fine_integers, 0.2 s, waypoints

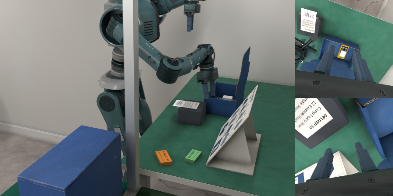R 438 -83 127, 19 -8 -98, 41 91 0, 44. L 299 80 400, 1 0 -100, 0 100 0, 35. Base. Camera 615 -1631 753, -27 88 -39, 95 30 0
43800,-8259,12749,6199,28697,-585,4430,29858,8006,40030,-64,31352,46,3458,0,0,0

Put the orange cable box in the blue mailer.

40693,-19601,12130,8767,28106,-808,4430,29809,8023,39981,-37,31378,-5,3458,1,22,3
